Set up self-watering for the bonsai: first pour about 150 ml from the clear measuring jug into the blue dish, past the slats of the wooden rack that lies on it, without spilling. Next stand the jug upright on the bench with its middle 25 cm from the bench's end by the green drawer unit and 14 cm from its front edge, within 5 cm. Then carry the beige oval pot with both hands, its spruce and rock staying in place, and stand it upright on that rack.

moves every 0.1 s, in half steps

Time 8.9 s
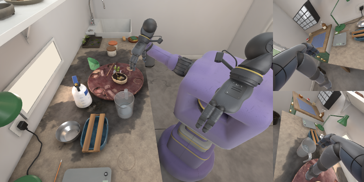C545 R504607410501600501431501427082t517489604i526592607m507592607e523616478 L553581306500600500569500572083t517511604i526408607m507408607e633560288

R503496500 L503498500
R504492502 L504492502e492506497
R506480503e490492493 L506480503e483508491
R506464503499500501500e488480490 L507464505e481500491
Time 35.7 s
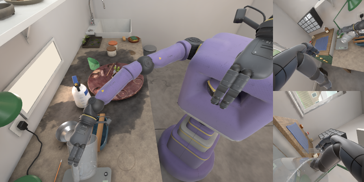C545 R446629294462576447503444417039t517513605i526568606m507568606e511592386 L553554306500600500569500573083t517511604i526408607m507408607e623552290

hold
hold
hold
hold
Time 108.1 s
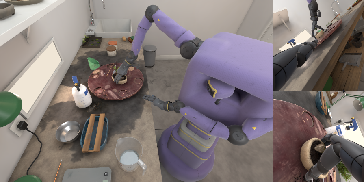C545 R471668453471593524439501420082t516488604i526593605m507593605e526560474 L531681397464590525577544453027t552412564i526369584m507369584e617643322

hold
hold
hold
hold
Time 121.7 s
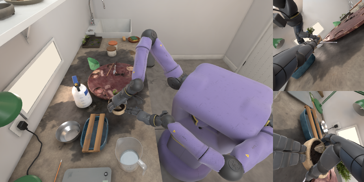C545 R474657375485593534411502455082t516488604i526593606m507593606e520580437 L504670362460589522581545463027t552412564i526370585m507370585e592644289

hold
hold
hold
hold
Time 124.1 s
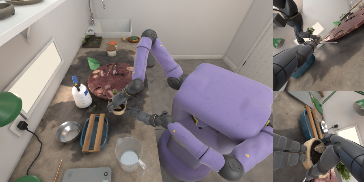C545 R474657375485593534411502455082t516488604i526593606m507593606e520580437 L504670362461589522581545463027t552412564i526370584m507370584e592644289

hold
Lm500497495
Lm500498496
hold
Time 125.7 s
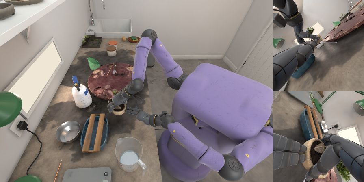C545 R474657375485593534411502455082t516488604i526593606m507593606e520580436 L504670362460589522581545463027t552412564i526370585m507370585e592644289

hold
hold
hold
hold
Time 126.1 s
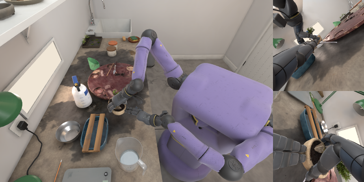C545 R474657375485593534411502455082t516488604i526593606m507593606e520580436 L504670362460589522581545463027t552412564i526370585m507370585e592644289

hold
hold
hold
hold
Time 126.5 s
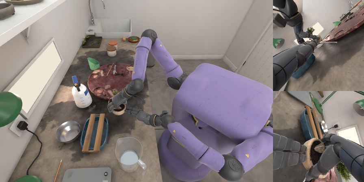C545 R474657375485593534411502455082t516488604i526593606m507593606e520580436 L504670362460589522581545463027t552412564i526370585m507370585e592644289

hold
hold
hold
hold
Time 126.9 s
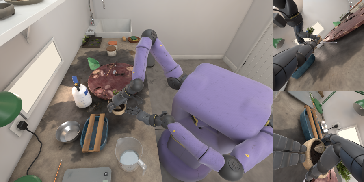C545 R474657375485593534411502455082t516488604i526593606m507593606e520580436 L504670362460589522581545463027t552412564i526370585m507370585e592644289

hold
hold
hold
hold
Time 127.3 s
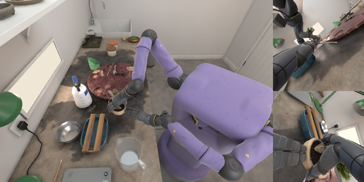C545 R474657375485593534411502455082t516488604i526593606m507593606e520580436 L504670362460589522581545463027t552412564i526370585m507370585e592644289

hold
Ri500469501m500481502
hold
hold
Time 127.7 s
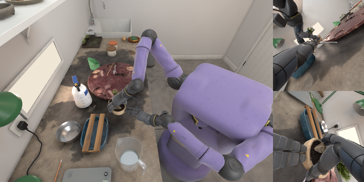C545 R474657375485593534411502455082t516488604i526593606m507593606e520580436 L504670362460589522581545463027t552412564i526370585m507370585e592644289

hold
hold
hold
hold
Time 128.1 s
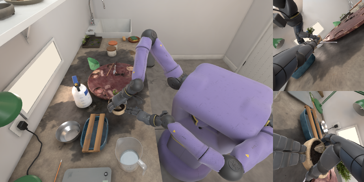C545 R474657375485593534411502455082t516488604i526593606m507593606e520580436 L504670362460589522581545463027t552412564i526370585m507370585e592644289

hold
hold
hold
hold
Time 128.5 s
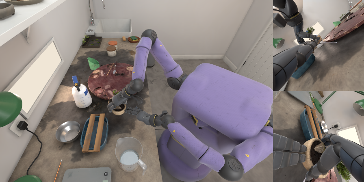C545 R474657375485593534411502455082t516488604i526593606m507593606e520580436 L504670362460589522581545463027t552412564i526370585m507370585e592644289

hold
hold
hold
hold
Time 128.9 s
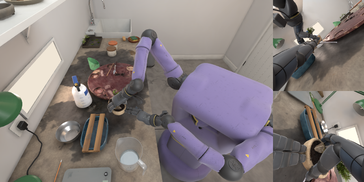C545 R474657375485593534411502455082t516488604i526593606m507593606e520580436 L504670362460589522581545463027t552412564i526370585m507370585e592644289

hold
hold
hold
hold
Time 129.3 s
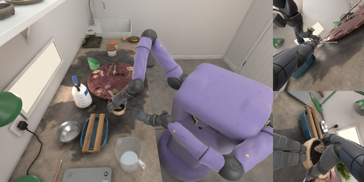C545 R474657375485593534411502455082t516488604i526593606m507593606e520580436 L504670362460589522581545463027t552412564i526370585m507370585e592644289

hold
hold
hold
hold
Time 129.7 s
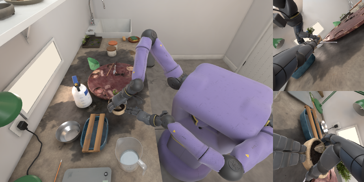C545 R474657375485593534411502455082t516488604i526593606m507593606e520580436 L504670362460589522581545463027t552412564i526370585m507370585e592644289

hold
hold
hold
hold
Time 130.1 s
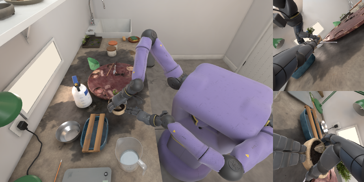C545 R474657375485593534411502455082t516488604i526593606m507593606e520580436 L504670362460589522581545463027t552412564i526370585m507370585e592644289

hold
hold
hold
hold
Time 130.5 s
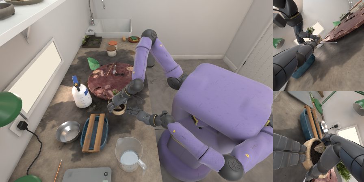C545 R474657375485593534411502455082t516488604i526593606m507593606e520580436 L504670362460589522581545463027t552412564i526370585m507370585e592644289

hold
hold
hold
hold
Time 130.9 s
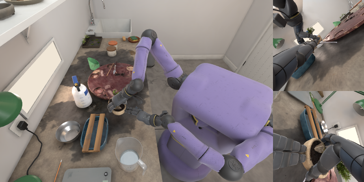C545 R474657375485593534411502455082t516488604i526593606m507593606e520580436 L504670362460589522581545463027t552412564i526370585m507370585e592644289

hold
hold
hold
hold
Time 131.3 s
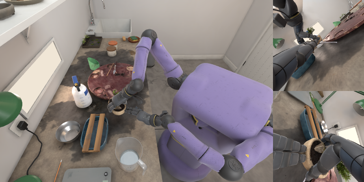C545 R474657375485593534411502455082t516488604i526593606m507593606e520580436 L504670362460589522581545463027t552412564i526370585m507370585e592644289

hold
R507490496 L502496509
Re502504496 Le493494504
Re503510497 L504496507e490498501
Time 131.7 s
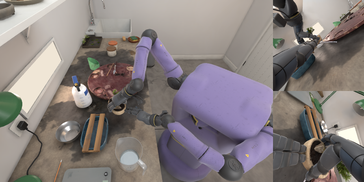C545 R474657375485593534411502455082t516488604i526593606m507593606e520580437 L504670362460589522581545463027t552412564i526370585m507370585e591644289

Re504516499 L503496506e489502500
R507488496e506518500 Le486504499
Re507522502 Le485506498
R507490496499500501500e508526503 L504494507e485508498
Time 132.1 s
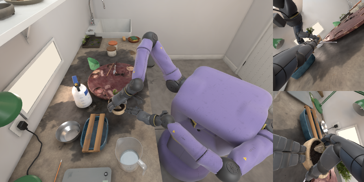C545 R474657375485593534411502455082t516488604i526593606m507593606e522585439 L504670362461589522581545463027t552412564i526370584m507370584e590647287

Re508530503 Le482510498
Re510532502 L502494509e482512498
Re510534502 Le482512498
Re510536502 Le482512498
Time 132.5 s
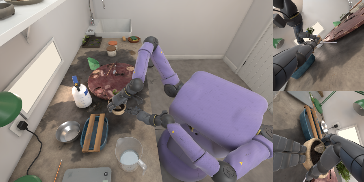C545 R474657375485593534411502455082t516488604i526593606m507593606e524592441 L504670362461589522581545463027t552412564i526370584m507370584e586651285

Re508538500 Le482514498
Re507538499 Le480516499
Re507538499 Le482516501
Re506538497 L502496509e482516501
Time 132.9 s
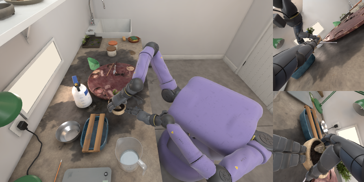C545 R474657375485593534411502455082t516488604i526593606m507593606e526601442 L504670362461589522581545463027t552412564i526370585m507370585e583655283

Re503534494 Le483514502
Re503528492 Le486512502
R509490495e503520492 L504496507e487510504
R507492496e500516492 Le490508504
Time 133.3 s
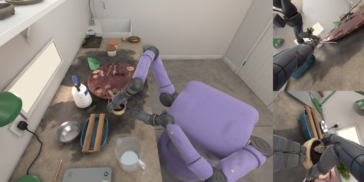C545 R474657375485593534411502455082t516488604i526593606m507593606e527609443 L504670362460589522581545463027t552412564i526370585m507370585e580659282

R507492496e498510491
Re496504490 L501498507
hold
hold
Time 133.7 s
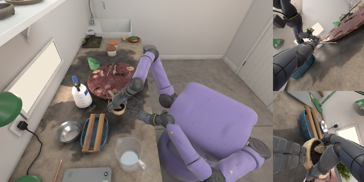C545 R474657375485593534411502455082t516488604i526593606m507593606e527611443 L504670362460589522581545463027t552412564i526370585m507370585e579660282

hold
Rt501527503
hold
hold
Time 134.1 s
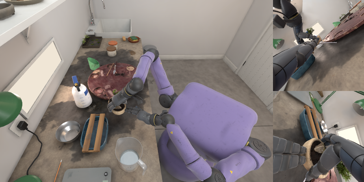C545 R474657375485593534411502455082t516488604i526593606m507593606e527611443 L504670362460589522581545463027t552412564i526370585m507370585e579660282

hold
hold
hold
hold
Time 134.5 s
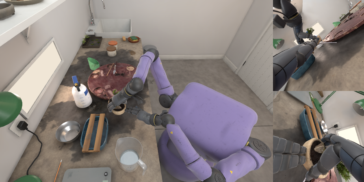C545 R474657375485593534411502455082t516488604i526593606m507593606e527611443 L504670362460589522581545463027t552412564i526370585m507370585e579660282

hold
hold
hold
hold
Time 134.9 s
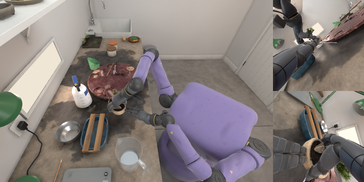C545 R474657375485593534411502455082t516488604i526593606m507593606e527611443 L504670362460589522581545463027t552412564i526370585m507370585e579660282

hold
hold
hold
hold
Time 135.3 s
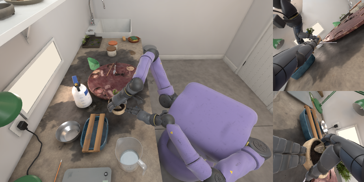C545 R474657375485593534411502455082t516488604i526593606m507593606e527611443 L504670362460589522581545463027t552412564i526370585m507370585e579660282

hold
hold
hold
hold
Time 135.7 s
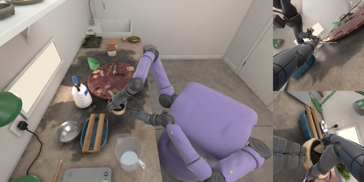C545 R474657375485593534411502455082t516488604i526593606m507593606e527611443 L504670362460589522581545463027t552412564i526370585m507370585e579660282

hold
hold
hold
hold
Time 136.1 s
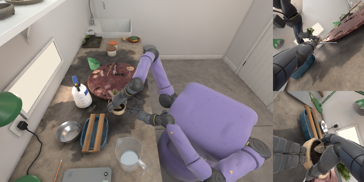C545 R474657375485593534411502455082t516488604i526593606m507593606e527611443 L504670362460589522581545463027t552412564i526370585m507370585e579660282

hold
hold
hold
hold
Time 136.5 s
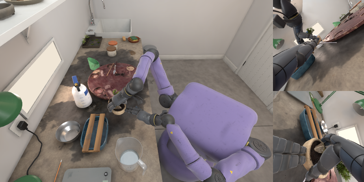C545 R474657375485593534411502455082t516488604i526593606m507593606e527611443 L504670362460589522581545463027t552412564i526370585m507370585e579660282

hold
hold
hold
hold
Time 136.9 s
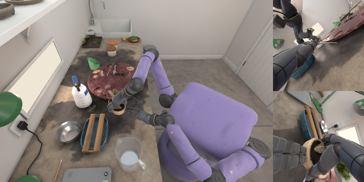C545 R474657375485593534411502455082t516488604i526593606m507593606e527611443 L504670362460589522581545463027t552412564i526370585m507370585e579660282

hold
hold
hold
hold
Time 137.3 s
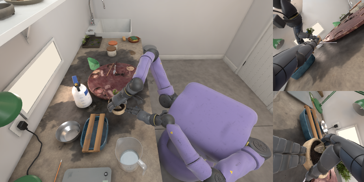C545 R474657375485593534411502455082t516488604i526593606m507593606e527611443 L504670362460589522581545463027t552412564i526370585m507370585e579660282

hold
hold
hold
hold
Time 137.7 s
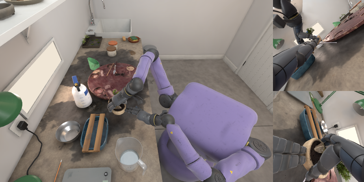C545 R474657375485593534411502455082t516488604i526593606m507593606e527611443 L504670362460589522581545463027t552412564i526370585m507370585e579660282

hold
hold
hold
hold
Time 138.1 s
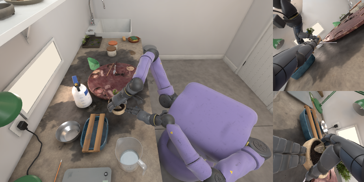C545 R474657375485593534411502455082t516488604i526593606m507593606e527611443 L504670362460589522581545463027t552412564i526370585m507370585e579660282

hold
hold
hold
hold
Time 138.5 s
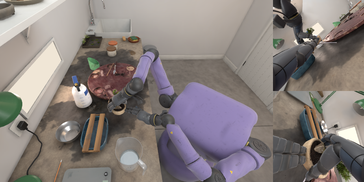C545 R474657375485593534411502455082t516488604i526593606m507593606e527611443 L504670362460589522581545463027t552412564i526370585m507370585e579660282

hold
hold
hold
hold
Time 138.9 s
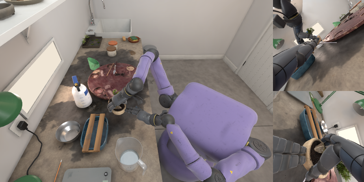C545 R474657375485593534411502455082t516488604i526593606m507593606e527611443 L504670362460589522581545463027t552412564i526370585m507370585e579660282

hold
hold
hold
hold
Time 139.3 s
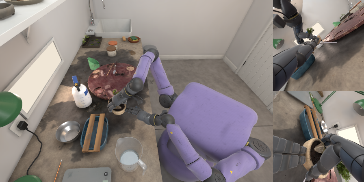C545 R474657375485593534411502455082t516488604i526593606m507593606e527611443 L504670362460589522581545463027t552412564i526370585m507370585e579660282

hold
hold
hold
hold
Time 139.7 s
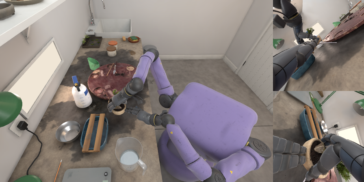C545 R474657375485593534411502455082t516488604i526593606m507593606e527611443 L504670362460589522581545463027t552412564i526370585m507370585e579660282

hold
hold
Lm500497496
hold
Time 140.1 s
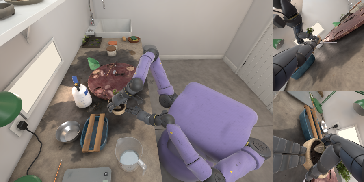C545 R474657375485593534411502455082t516488604i526593606m507593606e527611443 L504670362460589522581545463027t552412564i526370585m507370585e579660282

hold
hold
hold
hold
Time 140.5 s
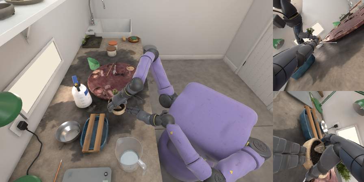C545 R474657375485593534411502455082t516488604i526593606m507593606e527611443 L504670362460589522581545463027t552412564i526370585m507370585e579660282

hold
hold
Lm500497495
hold
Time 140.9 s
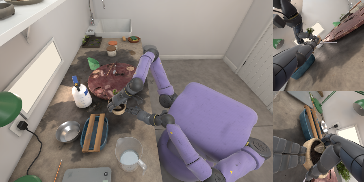C545 R474657375485593534411502455082t516488604i526593606m507593606e527611443 L504670362460589522581545463027t552412564i526370585m507370585e579660282

hold
hold
hold
hold
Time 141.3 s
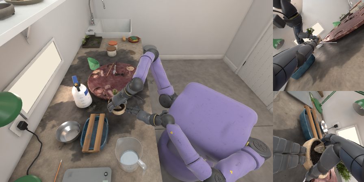C545 R474657375485593534411502455082t516488604i526593606m507593606e527611443 L504670362460589522581545463027t552412564i526370585m507370585e579660282

hold
hold
hold
hold
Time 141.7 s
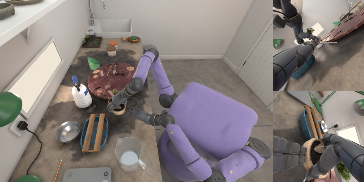C545 R474657375485593534411502455082t516488604i526593606m507593606e527611443 L504670362460589522581545463027t552412564i526370585m507370585e579660282

hold
hold
hold
hold
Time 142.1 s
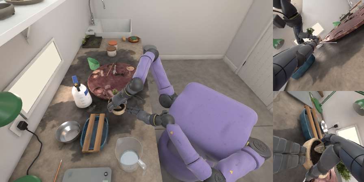C545 R474657375485593534411502455082t516488604i526593606m507593606e527611443 L504670362460589522581545463027t552412564i526370585m507370585e579660282

hold
hold
hold
hold
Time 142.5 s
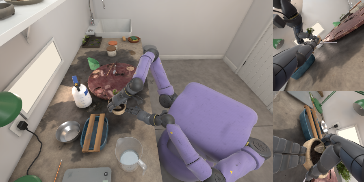C545 R474657375485593534411502455082t516488604i526593606m507593606e527611443 L504670362460589522581545463027t552412564i526370585m507370585e579660282

hold
hold
hold
hold
